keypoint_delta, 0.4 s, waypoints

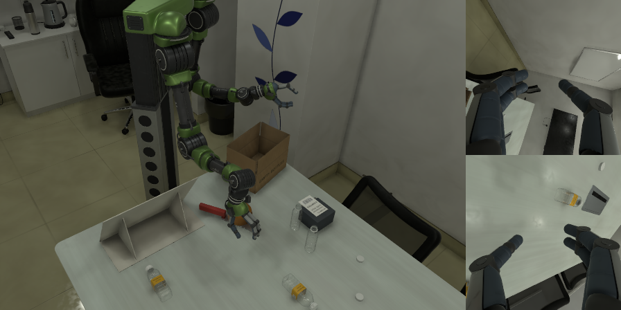R 81 1186 1003, 35 84 -41, 76 -51 -39, 65, tips 0 -42 145, 12 40 147, -12 40 146. L 317 997 1715, 96 26 -9, 27 -96 3, 49, tips 0 33 145, 12 -32 146, -12 -33 147. Base. Camera 2131, 1 62 78, 100 -2 0

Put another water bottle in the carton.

R377510401464507526504540582t500500500i500500500m500500500 L500500500501496500499504499t500499500i500500501m500500500 B500500500
